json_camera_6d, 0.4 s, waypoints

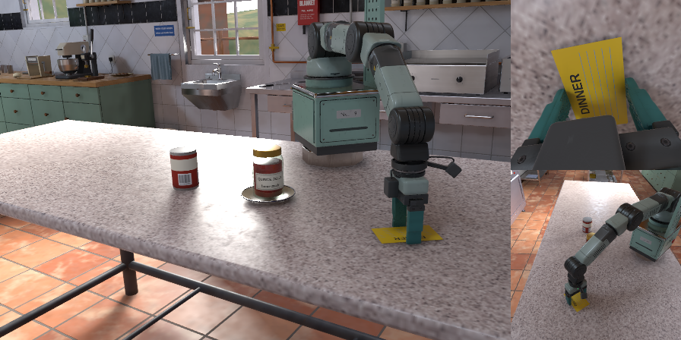R 316 125 1055, 4 96 28, -6 -28 96, 76. Camera 1353, -4 -96 -28
{"arm": {"position": [0.316, 0.125, 1.055], "rotation": [-0.997, 0.059, -0.047, -0.061, -0.279, 0.958], "gripper": 0.076}}

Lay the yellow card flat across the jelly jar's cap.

{"arm": {"position": [0.237, 0.024, 1.104], "rotation": [-0.997, 0.060, -0.047, -0.062, -0.276, 0.959], "gripper": 0.075}}
